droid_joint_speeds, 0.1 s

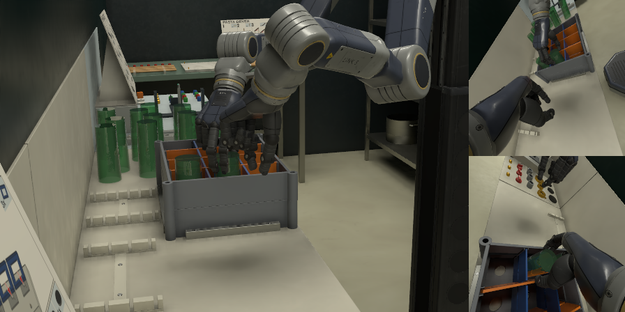R joints -28 45 -33 54 26 -57 -7, 480 229 133, 1 0 -100, 50 87 0, 60, tips 15 9 124, 24 84 125, 6 84 126, -10 40 66, -21 39 59. L joints 53 49 -16 56 51 -109 -93, 465 456 192, 0 0 -100, -42 91 0, 5, tips 15 -32 124, 16 -61 125, 6 -43 74, -10 -40 66, -21 -39 60. Torso joints 722. Base. Camera 653 1382 475, -15 -95 -27, -99 17 -3

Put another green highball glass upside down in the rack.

[0.16, 0.14, -0.25, 0.24, 0.13, -0.25, 0.17, 0.37, 0.000, 0.000, 0.000, 0.000, 0.000, 0.000, 0.000, 0.000, 0.000, 0.000, 0.000, 0.000, 0.000, 0.000, 0.000, 0.00, -0.01, 0.00, -0.01, 0.00, 0.01, -0.01, 0.95, 0.000, 0.000, 0.000, 0.000, 0.000, 0.000, 0.000, 0.000, 0.000, 0.000, 0.000, 0.000, 0.000, 0.000, 0.000, 0.005, 0.000, 0.000, 0.00]
